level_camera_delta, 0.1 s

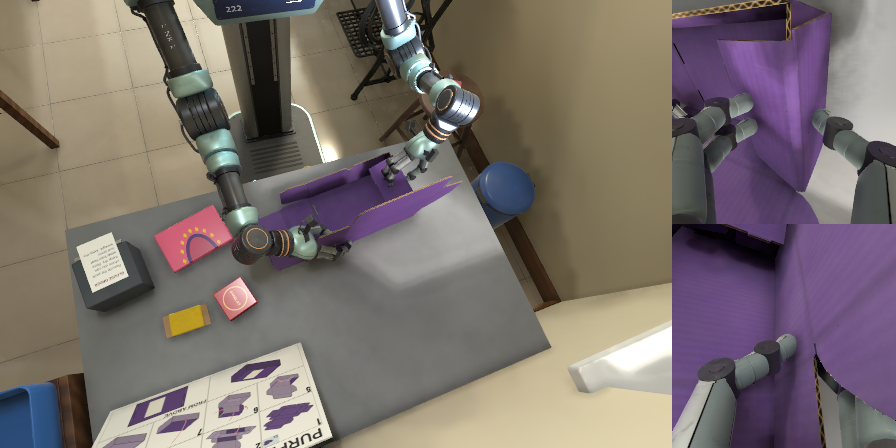R 104 847 254, 87 45 21, 39 -37 -84, 0, tips 0 2 139, 12 21 146, -12 11 145. L 254 826 421, -34 87 -35, 87 43 23, 48, tips 0 33 146, 12 -34 147, -12 -31 147. Base. Camera 895, 10 94 33, 99 -11 0

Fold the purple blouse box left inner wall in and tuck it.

R499515504501499502500t500518488i500477491m500478490 L501507495494511482501t500500500i500501500m500499500 B500500500
